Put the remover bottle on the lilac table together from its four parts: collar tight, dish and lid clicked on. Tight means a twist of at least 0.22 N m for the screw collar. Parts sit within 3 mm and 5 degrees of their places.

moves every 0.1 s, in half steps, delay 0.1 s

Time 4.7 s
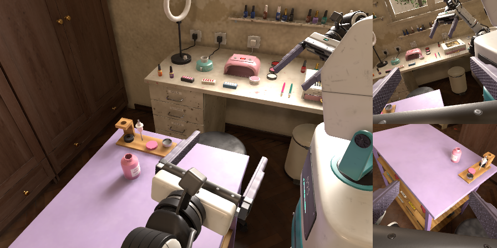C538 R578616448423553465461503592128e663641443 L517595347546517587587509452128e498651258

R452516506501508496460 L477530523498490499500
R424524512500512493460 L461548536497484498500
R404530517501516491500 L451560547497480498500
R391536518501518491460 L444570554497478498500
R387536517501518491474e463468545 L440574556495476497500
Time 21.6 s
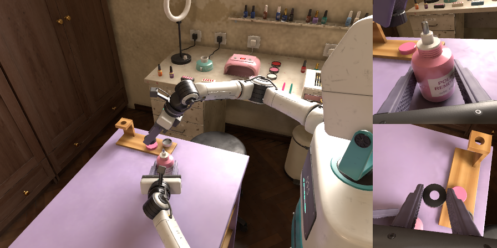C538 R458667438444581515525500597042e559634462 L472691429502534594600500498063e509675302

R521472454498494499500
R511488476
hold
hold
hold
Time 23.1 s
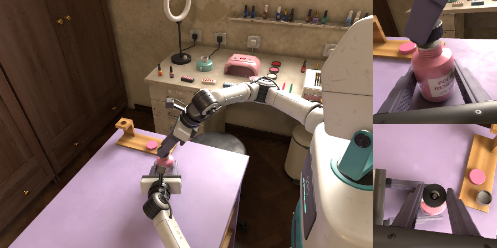C538 R470670424444582512520500598042e562636464 L472691429502534594600500498063e509675301

R500518500
R500516500
hold
hold
R498504499501500498516
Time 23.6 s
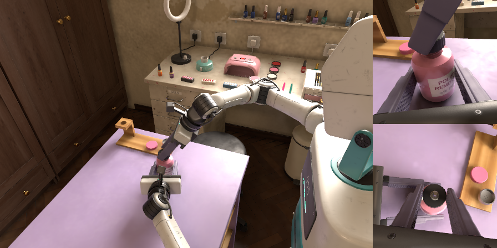C538 R470673424443582511520500598042e563637464 L472691429502534594600500498063e509675302

hold
hold
hold
hold
hold
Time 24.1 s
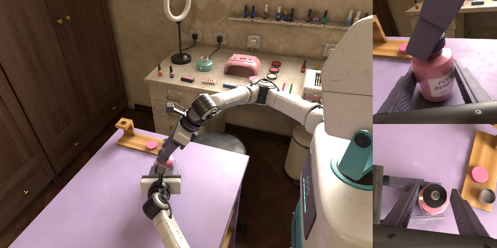C538 R470673424444582512520500598058e563637464 L472691429502534594600500498063e509675302

R500500500500496500500
R500500500499476494500
R501500498500452486500
R501498496502430479500
R502496497504414476500
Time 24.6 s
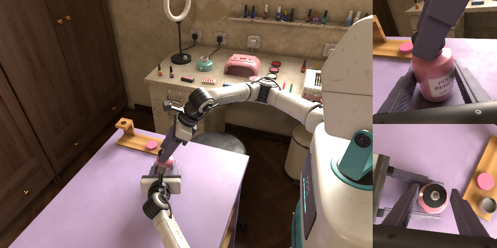C538 R470674424449586498495499600058e564637465 L472691429502534594600500498063e509675302

R503496495507406476500
R503498495510402478500
R504500498517400482500
R504502501519400486500
R504502501521400490500
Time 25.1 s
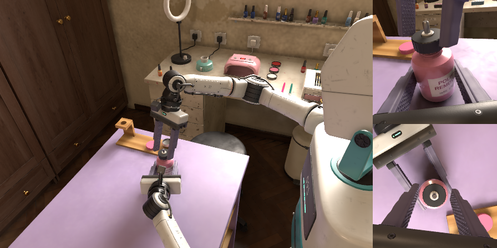C538 R471673423482595476418500558058e554632458 L472691429502534594600500498063e509675301

R503500502522400493500
R502502504521400497500
R502504504519400503500
R502504504517400507500
R499504504514400507500
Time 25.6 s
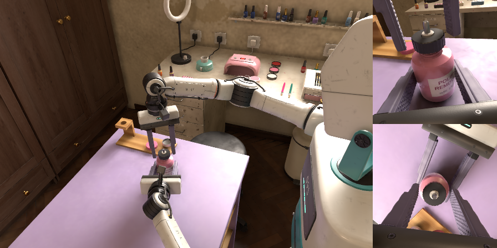C538 R472674423503599489406500467058e541626446 L472691429502534594600500498063e509675302

R499504502512400508500
R499504502509404508500
R499504502504420508500
R499504502502442504480
R499502502502468501500
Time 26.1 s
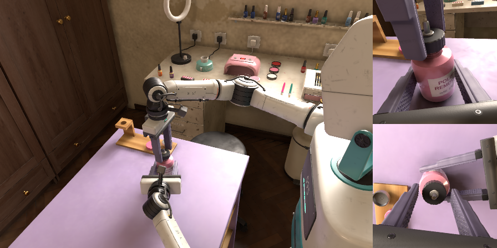C538 R471675424500600500462500407058e541625445 L472691429502534594600500498063e509675302

R499500502500488500500
R500500500
hold
hold
R500500500500500500495
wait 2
R500500500500540500500
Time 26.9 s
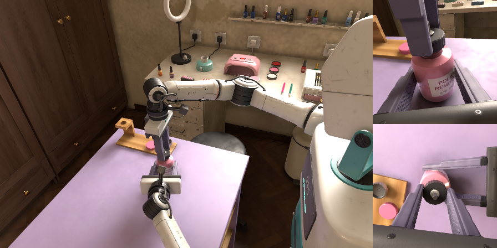C538 R471675424500600500471500404042e541625446 L472691429502534594600500498063e509675302

R500500500500582500500
R500502500500602500500
R500502500500612500500
R498502499500616500500
R498502499500618500500
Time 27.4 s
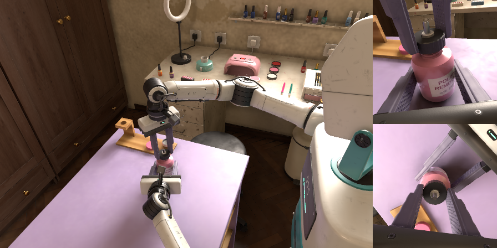C538 R471675424500600500410500457042e541625445 L472691429502534594600500498063e509675302

R498502499500618500500
R498502499500616500500
R498502499500616500500
R498502499500618500500
R498502499500618500500
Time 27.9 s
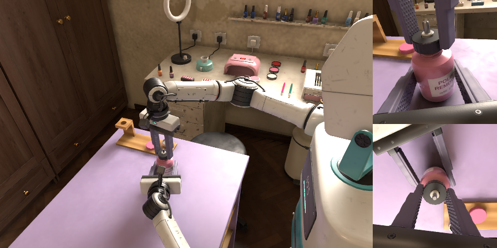C538 R472675424500600500421500562042e541626445 L472691429502534594600499498063e509675302

R498502499500618500500
R497502501500618500500
R497502501500618500500e502490501
R497502501502618501500
R497502501502616501500
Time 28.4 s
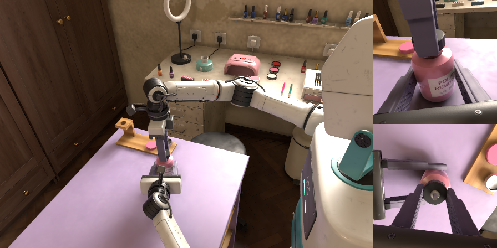C538 R472675424501600500521500598042e541626445 L472691429502534594600500498063e509675302

R497502501502616501500
R499502502502618501500
R499502502500618500500
R498502503500618500500
R499502502501618498500
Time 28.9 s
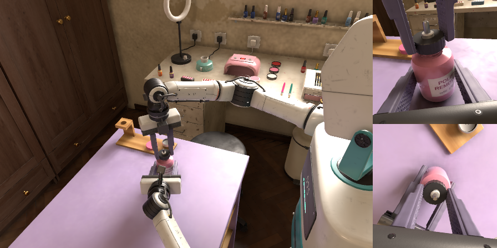C538 R472675424500600499597500525042e541626446 L472691429502534594600500498063e509675302

R499502502501616498500
R499502502501608498500
R499502502501592498500
R500500500501556498500
hold
